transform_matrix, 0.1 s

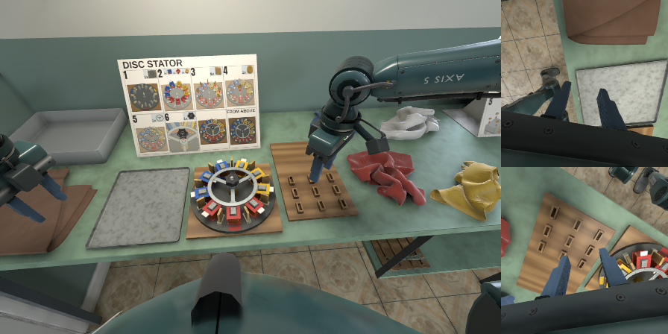R 430 -206 147, 1 0 -100, -65 76 -1, 45. L 393 364 148, 1 0 -100, 93 -37 1, 41. Base. Camera 109 -8 509, 69 -7 -72, -11 -99 0
right matrix: -0.762 -0.647 0.006 0.430 -0.647 0.762 -0.002 -0.206 -0.003 -0.006 -1.000 0.147; gripper: 0.045
left matrix: 0.366 0.931 0.005 0.393 0.931 -0.366 -0.003 0.364 -0.001 0.006 -1.000 0.148; gripper: 0.041
base: 0.000 0.000 0.000

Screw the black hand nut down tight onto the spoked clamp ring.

right matrix: -0.497 -0.868 0.001 0.421 -0.868 0.497 -0.005 -0.247 0.004 -0.004 -1.000 0.152
left matrix: 0.366 0.931 0.005 0.393 0.931 -0.366 -0.002 0.364 0.000 0.006 -1.000 0.148
